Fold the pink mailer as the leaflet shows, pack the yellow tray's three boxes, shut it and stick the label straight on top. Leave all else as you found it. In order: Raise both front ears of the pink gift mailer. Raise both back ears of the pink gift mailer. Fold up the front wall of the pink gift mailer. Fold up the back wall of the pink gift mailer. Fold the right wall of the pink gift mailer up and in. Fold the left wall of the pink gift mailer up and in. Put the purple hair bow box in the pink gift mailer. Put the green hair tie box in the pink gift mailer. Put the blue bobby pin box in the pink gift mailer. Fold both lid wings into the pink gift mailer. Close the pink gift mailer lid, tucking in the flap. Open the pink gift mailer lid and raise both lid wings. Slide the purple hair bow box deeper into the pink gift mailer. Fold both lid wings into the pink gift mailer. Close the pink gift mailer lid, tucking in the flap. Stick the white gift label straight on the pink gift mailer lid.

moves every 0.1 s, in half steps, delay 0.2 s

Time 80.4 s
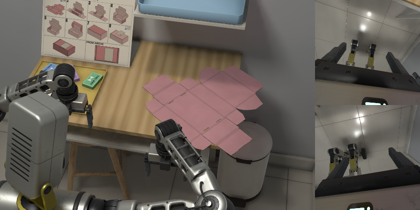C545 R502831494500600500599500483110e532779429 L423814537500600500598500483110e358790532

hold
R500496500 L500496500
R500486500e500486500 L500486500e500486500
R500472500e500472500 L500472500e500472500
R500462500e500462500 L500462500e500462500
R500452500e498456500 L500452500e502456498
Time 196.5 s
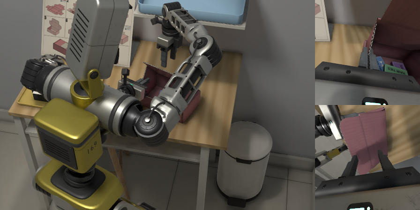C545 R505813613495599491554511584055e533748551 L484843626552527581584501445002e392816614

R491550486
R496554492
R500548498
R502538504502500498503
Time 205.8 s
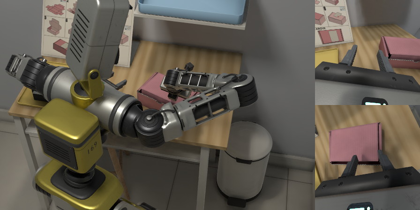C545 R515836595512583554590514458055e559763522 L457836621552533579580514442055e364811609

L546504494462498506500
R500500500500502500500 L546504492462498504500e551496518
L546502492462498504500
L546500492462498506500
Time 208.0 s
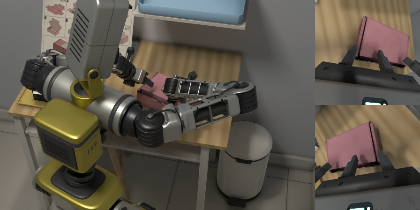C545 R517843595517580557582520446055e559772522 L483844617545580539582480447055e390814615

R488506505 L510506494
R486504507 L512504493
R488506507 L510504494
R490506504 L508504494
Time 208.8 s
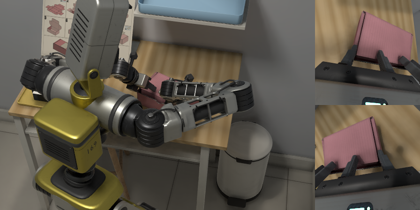C545 R515845596519580557582519446055e558772526 L485845615544580540583481447056e393815615

R496482504489500513500 L508482500484502507500
R498476506483500515500 L506476502480500509500
R500474508481498515500 L506474502478500511500
R498480506488498511500 L504482502484502509500
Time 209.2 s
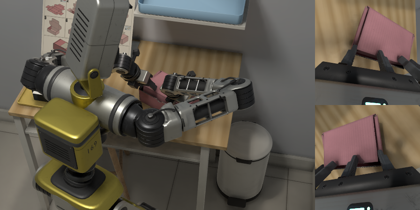C545 R515843596513586549581519444055e558767526 L486843616540586532584480449055e396812617

hold
hold
hold
R498490504494500506500 L504490502494500504500
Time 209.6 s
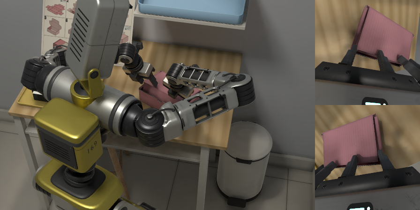C545 R516840597508591542580519443055e558765526 L486840616535591524585480451055e399810618

R500480508488500511500e498480500 L506482504488500509500
R502476510487500513500e496478502 L508478506484500511500
R502476510487498513500e498484500 L508476506484500511500
R502476510487498513500e496488504 L508476506484500511500
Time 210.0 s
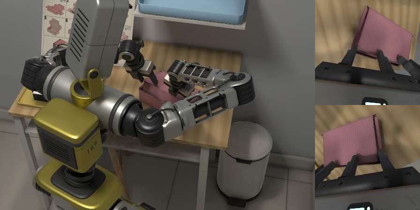C545 R516838598504593536579519441055e557762526 L486838617531593519586481452056e402808619

R503478512487500513500 L508478506484502511500
R505478512487500513500 L510478508484502509500
R505478512487500515500 L510480508484500509500
R505478512487500513500 L510480510484500511500e528474507
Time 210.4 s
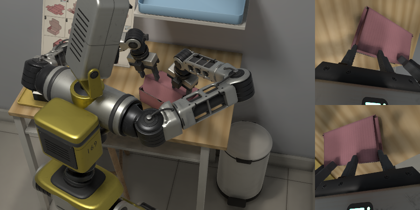C545 R518834600496597526577519439055e556760527 L488833619523597508587483454056e408804620

R503478514487498513500 L510480510484500511500e528470507
R505480514487498513500 L512480509486500511500e528466507
R505480514487500515500 L512480509484502511500e528466505
R505482514487500513500 L513482511484502511500e528466503
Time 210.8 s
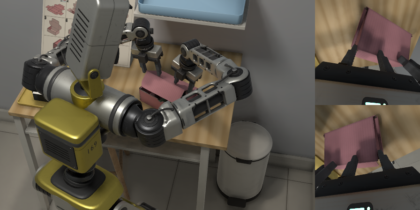C545 R519830602488598515576519437055e555761530 L490829621515599497589486456056e414798622

R505482516489500513500 L513484511486500509500e528468501
R500488510492500508500 L508488506492500504500
hold
hold
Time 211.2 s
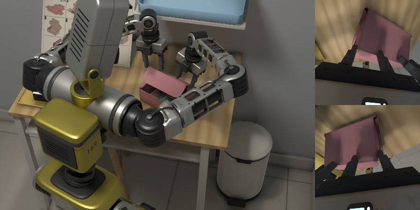C545 R521827604480598505574518435055e553762534 L492825624507599488590488457056e419792622

R506494496 L494496504
R513490487 L485492513e480490509
R509476478 L475482515506500496500e465476518
R495464470500498496500 L472474511516502491500
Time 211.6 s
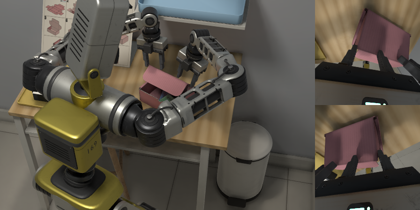C545 R522826604479598504574518435055e554762532 L491825624507599487589488457055e418791623

R464472458498496490500e503464480 L470478503525502487500
R438490447497496486525 L468486499531502483480
R423504441495496484500 L466498493531504483500
R421512443495496484500 L470508489533504483500
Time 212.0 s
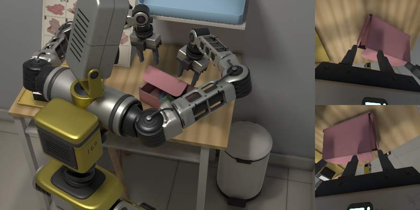C545 R518821596484599504576515437055e555755528 L485820626514599501588488454055e406788626

R426534457495496484500 L471512487533502483500
R437556477495496484500e466498554 L469514487533502485500
R454568498496498490500e466512556 L471512487533502485500
R472566511498498496500 L471512485533504483500
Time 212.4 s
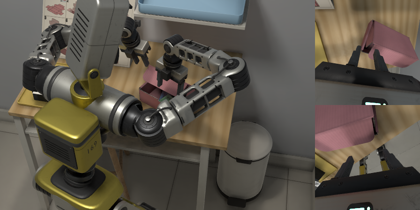C545 R502826585496600501579503438080e550753535 L478822624527593525585489449035e394792626

R485554515 L475514483533504483500
R489540513 L479516481531502483500
R494522506 L483520479533502483500
L487522479533504483500
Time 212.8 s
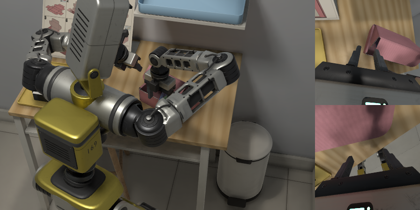C545 R496839587500600499580500439080e545759543 L472825620539579547583492445035e385796624

L495522478533504483500
L499524480533502483500e501536484
L503524478533502483500e507538484
L505524478533502483500e509542480
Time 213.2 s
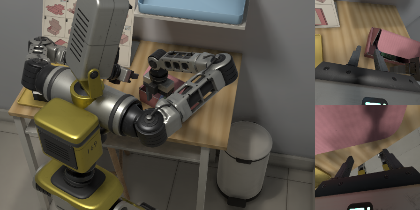C545 R495841587500600499580500439080e545759543 L470830615550560563581495441035e383803620

L507522480533502483500e509542478
L505520480529504485500e507532482
L501512488518502491500
L502502496
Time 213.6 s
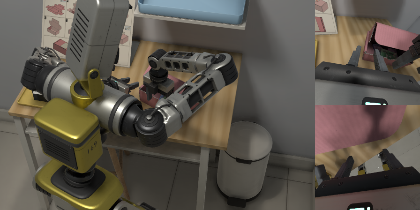C545 R495841588500600499580500440080e545759543 L471835611557536574579500439035e385812616

hold
L500500500
L502502504
L511506516
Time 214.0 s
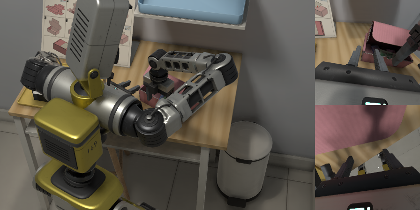C545 R495841588500600499580500439080e545759543 L471836610558531575579501439035e385813615

L523512533502500500500
L536520548502502500500
L544524556e512488509
L542522554e518488509
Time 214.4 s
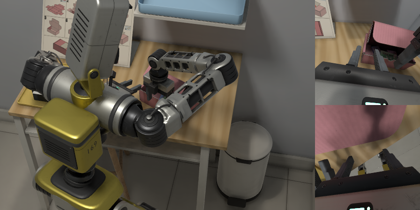C545 R495841588500600499580500439080e545759543 L475838614558531575579502439035e386812616

L540520548e518490509
L532516539502502500500
L523512529
L513506515
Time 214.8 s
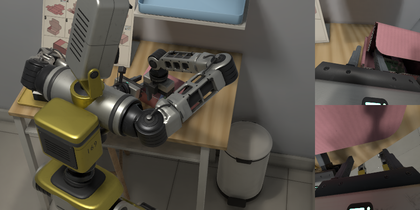C545 R495841588500600499580500439080e545759543 L484843626559530575578502438035e390810618

hold
hold
L500500500500500500465
L500500500
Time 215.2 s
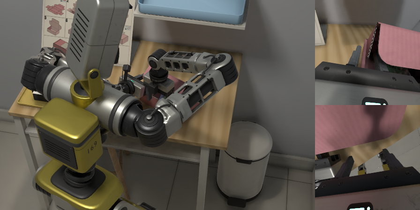C545 R495841588500600499580500440080e545759543 L486844629559530575578502438035e390810618

hold
hold
hold
hold
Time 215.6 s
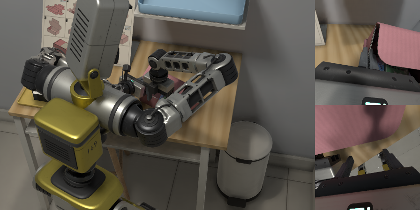C545 R495841588500600499580500439080e545759543 L486844629559530575578502437002e390810618

L500496502494500504500
L500490502488500509500
L502486504483500513500
L504484506481500515500
L506482508477500517500
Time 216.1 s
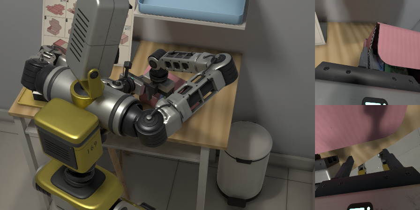C545 R495841588500600499580500439080e545759543 L486842629557539572578502437002e390807620

L506480510475500519500e515458519
L506478510473500521500
R504500504502500498460 L509478512473498521500
R523496513510500492460 L511480514473498521500
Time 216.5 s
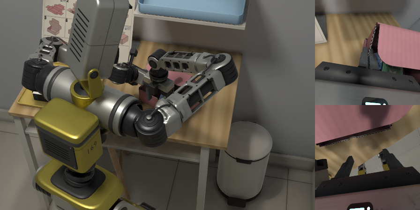C545 R495841588500600499580500439080e545759543 L487837631550560563577502437002e393798623

R545496524517500485460 L513480513471500521500
R558500534523500481460 L511482514473500519500
R560508541527500479500 L511484512475500517500
R554516546527500479500e500498500 L511486512479500515500
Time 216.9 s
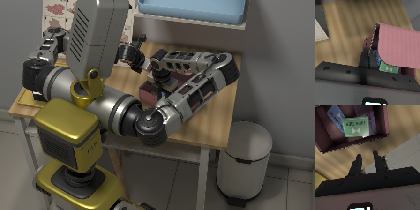C545 R504840592509599511580499439002e547757541 L490833634538579548577501437002e399791626

R548524548527500481500e494504508 L510490510481500513500
R538522540523500483500 L506494506
R527516529517500487500
R513508517 L498498500500500500500
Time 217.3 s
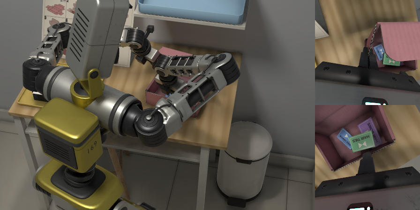C545 R513844601522594528580500439000e546757541 L492831636530588537577500437002e403788626

R504504506502500498500
hold
hold
hold
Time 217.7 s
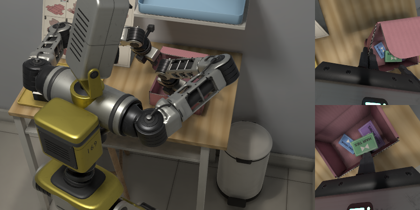C545 R516846604526591533579500439000e546759542 L492831636530588536577500436002e404788626

hold
R519496511500490500500
R537492522502480500500 L500502500
R551492530502472500500
R556496534500468500500 L500504500
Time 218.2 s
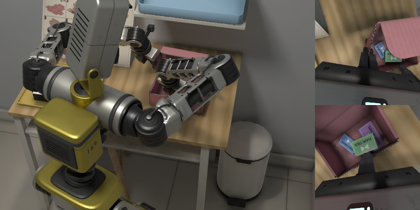C545 R518845606524591534582500443000e548759540 L491831636530588537577500436002e404788626

R548516540500468500500e508510492
R532540541500470500500 L500504500
R520552539500478500500
R514552535500488500500
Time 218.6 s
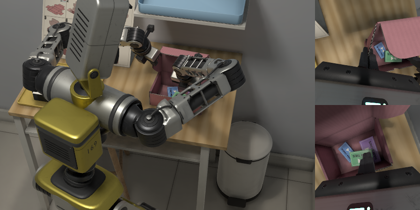C545 R529847614515591539593500464000e550762538 L492831636531588537577500436002e403788626

R509546528e495552512
R505538518
R504530506
R500520502
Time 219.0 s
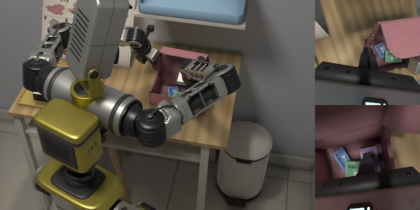C545 R531858621512591540596500471000e548772541 L492831636531588537577500436002e403788626

R500512500
R500506502
R500506510
R501506518500498500500
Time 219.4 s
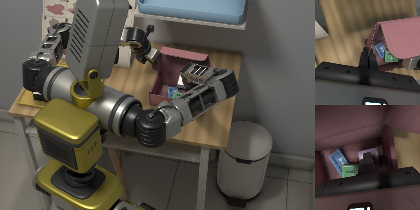C545 R531861621512591540596500471000e548774542 L491831636531588537577500436002e404788626

R501506522
R499504522500500500500
R499504522
R499506520
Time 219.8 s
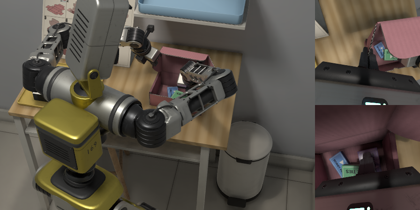C545 R532861625512591540596500472000e546775544 L491831636531588537577500436002e404788626

R501506514
R500502504
R498488496
R498472490
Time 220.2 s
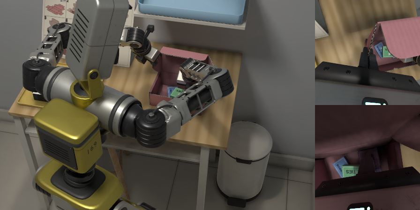C545 R531861628512591540596500472000e544776546 L491831636531588537577500436002e404788626

R500474494
hold
R500500500
hold
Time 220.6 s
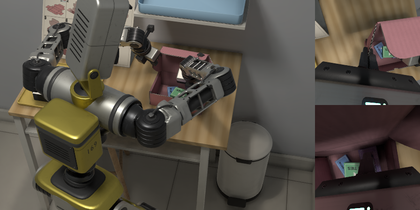C545 R531857627512591540596500472000e546773544 L492831636531588537577500436002e403788626

R500496498
R495480488e506478492
R493460476e513462483
R494438464
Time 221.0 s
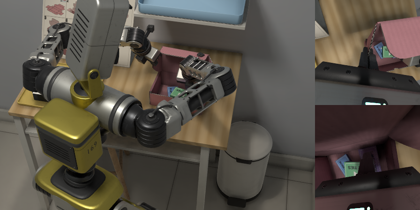C545 R531856626512591540596500472000e546773544 L492831636531588537577500436002e403788626

R496428454500498500500
R506426456500486500500
R518432461502474500540
R530436465502466502540
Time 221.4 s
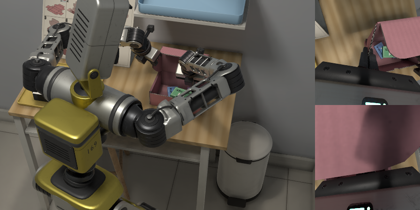C545 R530841617511590541597500476000e552761534 L492831636531588537577500436002e403788626

R539442466502464502540e529478429
R543444468502464500540
R545444474504464500540
R550452496504464500540
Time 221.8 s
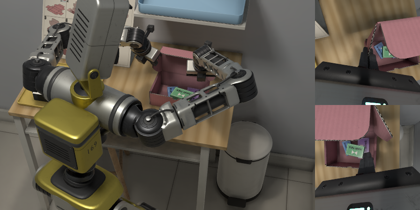C545 R538827609499590544600500501000e559757519 L492831636531588537577500436002e403788626

R553462518502466500527
R545476528502470500500
R535484529502476500500
R521492519
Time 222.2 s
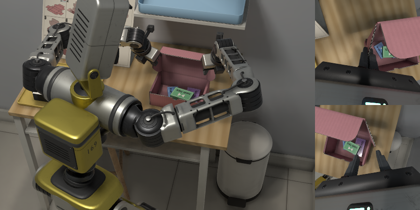C545 R549819611488588545597500526045e561759515 L492831636531588537577500436002e403788626

R506498508500496500500
hold
hold
R501530518500490498500
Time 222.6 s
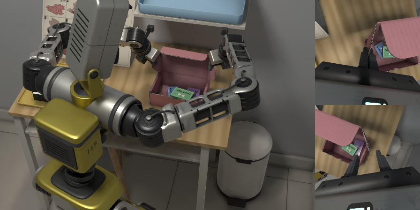C545 R551817614485588544595500532045e560761518 L492831636531588537577500436002e403788626

R501556532500482498500e490530538
R497554530500488500500e490528536
R495534518e493516520
R495526512e495510514
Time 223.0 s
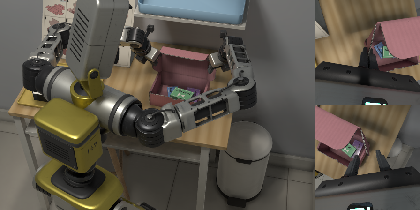C545 R551826619482589543592500540045e559765524 L492831637531588537577500437002e403788626

R497524512
R496516508
hold
hold
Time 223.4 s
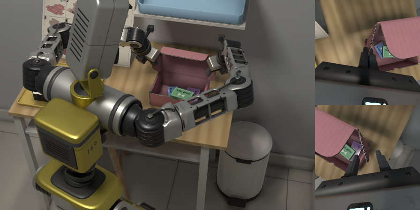C545 R550831621482588543592500539045e557768527 L492831636531588537577500436002e403788626

R502500500500500500460
R502500500500500500460
R500500500500500500463
hold
